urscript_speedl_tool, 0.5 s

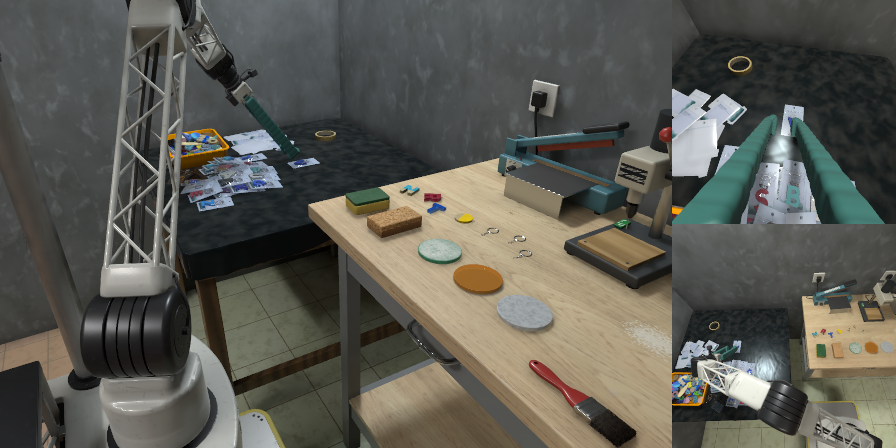R -191 615 1740, 50 82 27, 46 1 -89, 36. Camera 1421, -1 47 88, 100 2 0

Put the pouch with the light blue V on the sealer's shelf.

speedl(in_tool([0.014, 0.049, 0.067, 0.01, 0.04, -0.01]), a=5)
rq_move(206)
